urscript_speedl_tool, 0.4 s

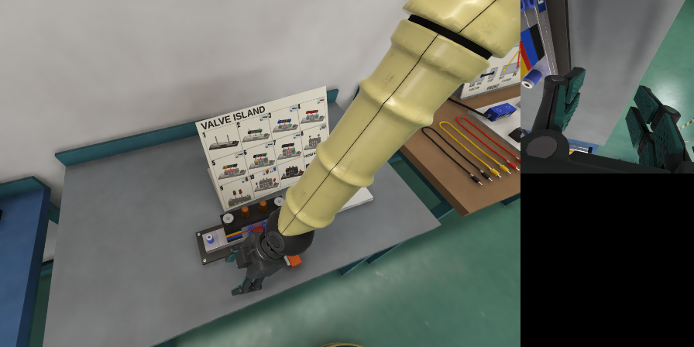R -40 605 132, -42 90 -11, 27 1 -96, 64. Base. Camera 1544, 1 82 58, 100 -2 0

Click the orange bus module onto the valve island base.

speedl(in_tool([0.171, -0.010, -0.057, -0.05, -0.39, -0.10]), a=5)
rq_move(110)
set_base([0.000, 0.000, 0.000])
